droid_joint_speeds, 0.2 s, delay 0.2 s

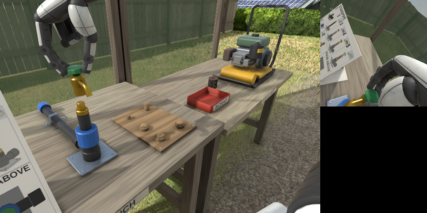R joints -16 1 96 11 70 -78, 544 250 290, 2 -1 -100, 44 90 0, 30, tips 22 41 176, 34 92 178, 8 93 177, -14 61 80, -31 59 72. Torso joints 398. Base. Camera 41 266 427, 79 -39 -48, -44 -90 0

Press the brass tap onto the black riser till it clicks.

[-0.01, 0.00, 0.00, 0.00, 0.00, 0.01, 0.89, 0.000, 0.000, 0.000, 0.000, 0.000, 0.000, 0.000, 0.000, 0.000, 0.000, 0.000, 0.000, 0.000, 0.000, 0.000, 0.000, 0.000, 0.000, 0.00]
